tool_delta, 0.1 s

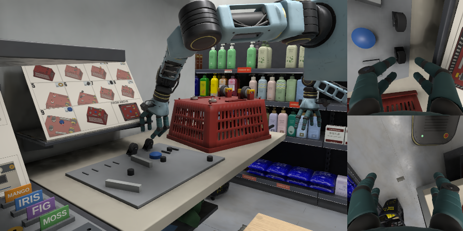R 649 257 1215, 0 100 0, -85 0 -52, 112, tips 19 -66 131, 19 66 131, -19 66 131, -19 -66 131. L -85 221 951, -28 93 22, -73 -36 58, 37, tips 19 27 131, 19 -26 131, -19 -26 131, -19 26 131. Base. Camera 303, 0 17 99, 100 0 0

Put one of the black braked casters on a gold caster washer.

R500500500500500500500 L500500500500500500501t500500499i500500500m500500500r500500500 B500500500
